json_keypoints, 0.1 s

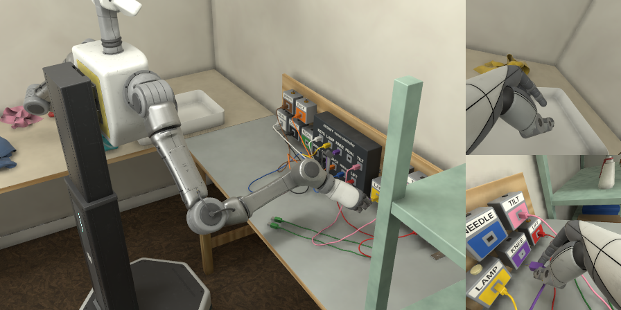R 575 -651 922, 72 5 -69, 7 -100 -1, 1, tips 16 37 134, 17 60 135, 7 48 68, -12 47 60. L 381 421 981, 83 -22 -51, -26 -97 0, 13, tips 15 -30 134, 16 -71 135, 7 -47 80, -11 -43 71. Base. Camera -466 -1555 1916, 45 73 -52, 84 -54 -4
{"right": {"points": [487.8, -657.5, 1004.1, 573.9, -640.5, 921.6, 575.4, -661.6, 921.5], "thumb": [16.3, 37.1, 134.3], "index": [17.4, 60.3, 135.0], "middle": [7.4, 48.4, 67.8], "ring": [-11.6, 46.9, 60.3]}, "left": {"points": [281.0, 447.6, 1041.5, 376.8, 405.1, 980.7, 385.3, 436.7, 980.7], "thumb": [15.2, -30.1, 133.9], "index": [16.4, -71.2, 135.3], "middle": [7.0, -46.9, 79.7], "ring": [-11.1, -43.4, 71.4]}, "base": [0.0, 0.0, 0.000]}

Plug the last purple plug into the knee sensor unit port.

{"right": {"points": [497.0, -668.1, 992.5, 584.6, -659.2, 910.4, 584.4, -679.1, 910.4], "thumb": [21.8, 76.0, 114.4], "index": [24.4, 26.9, 116.0], "middle": [7.3, 48.9, 67.2], "ring": [-11.6, 46.8, 60.3]}, "left": {"points": [280.9, 447.1, 1041.6, 376.7, 404.5, 981.0, 385.2, 436.4, 981.0], "thumb": [15.5, -30.0, 133.9], "index": [16.7, -70.6, 135.1], "middle": [6.2, -47.1, 79.8], "ring": [-11.1, -43.1, 70.8]}}
